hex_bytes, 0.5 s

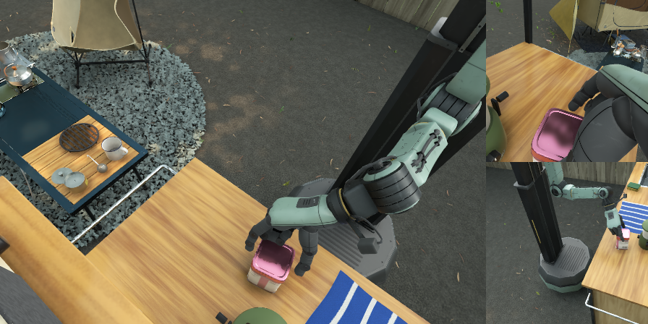R 114 601 193, -18 90 -39, -91 0 42, 62, tips 19 1 149, 19 111 150, 8 53 85, -13 48 76. Camera 1523, 7 82 58, 100 -8 0

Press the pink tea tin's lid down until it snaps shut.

8608027247FA80180D77F8008008007FF7F38018007FF81280080080C
